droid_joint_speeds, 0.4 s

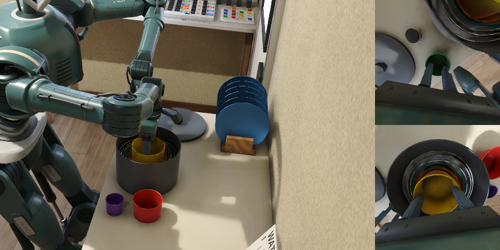R joints 95 23 -109 112 -91 73 -92, 371 -48 111, -1 0 -100, 0 -100 0, 71. L joints 92 35 -114 126 -103 71 -147, 323 111 77, 1 0 -100, -87 -50 -1, 22. Torso joints 411. Base. Camera 518 -1336 1081, -2 83 -56, 99 8 8

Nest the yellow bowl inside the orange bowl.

[-0.12, -0.04, -0.14, -0.07, -0.15, -0.16, 0.01, 0.32, 0.00, 0.00, 0.00, 0.00, 0.00, 0.00, 0.00, 0.80, 0.002, 0.000, 0.000, 0.000]
